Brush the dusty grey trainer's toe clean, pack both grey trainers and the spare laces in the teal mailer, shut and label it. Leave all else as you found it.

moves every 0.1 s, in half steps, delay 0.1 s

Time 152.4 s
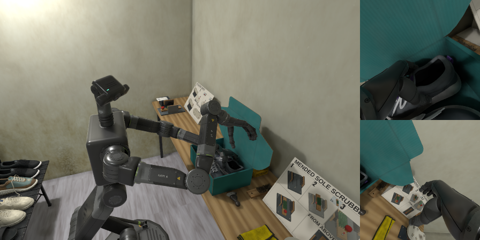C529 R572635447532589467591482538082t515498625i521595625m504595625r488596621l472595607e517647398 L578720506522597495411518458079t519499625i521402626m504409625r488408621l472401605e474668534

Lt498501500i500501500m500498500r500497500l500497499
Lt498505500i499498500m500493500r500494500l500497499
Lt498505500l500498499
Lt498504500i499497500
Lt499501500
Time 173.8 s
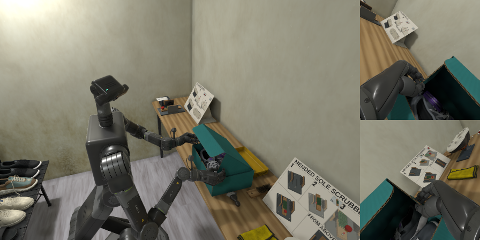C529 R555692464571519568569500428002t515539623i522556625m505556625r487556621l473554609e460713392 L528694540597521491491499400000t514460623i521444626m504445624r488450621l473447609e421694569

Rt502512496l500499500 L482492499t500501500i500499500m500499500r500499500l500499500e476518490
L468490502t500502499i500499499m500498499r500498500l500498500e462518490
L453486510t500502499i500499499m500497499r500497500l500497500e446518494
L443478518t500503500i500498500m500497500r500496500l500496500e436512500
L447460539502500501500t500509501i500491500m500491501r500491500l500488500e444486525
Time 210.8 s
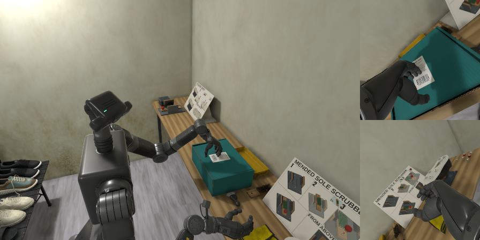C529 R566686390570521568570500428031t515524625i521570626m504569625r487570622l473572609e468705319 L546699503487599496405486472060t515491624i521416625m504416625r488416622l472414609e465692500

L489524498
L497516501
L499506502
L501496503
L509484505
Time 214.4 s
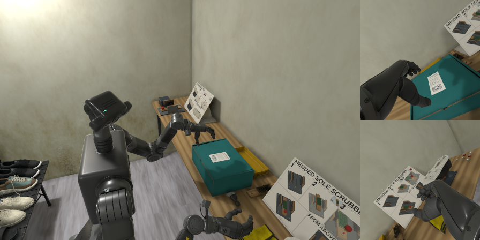C529 R566686390570521568570500428031t515524625i521570626m504569625r487570622l473572609e468705319 L536670501532594509410533473084t515502624i521404625m504404625r487404622l473405607e456695508

hold
hold
hold
hold
hold
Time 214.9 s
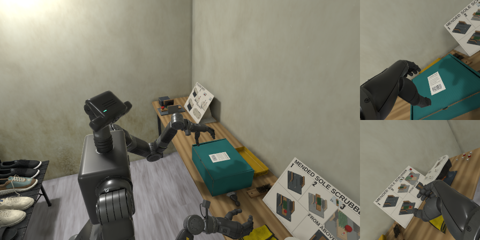C529 R566686390570521568570500428031t515524625i521570626m504569625r487570622l473572609e468705319 L536670501532594509410533473084t515502624i521404625m504404625r487404622l473405607e456694508

done
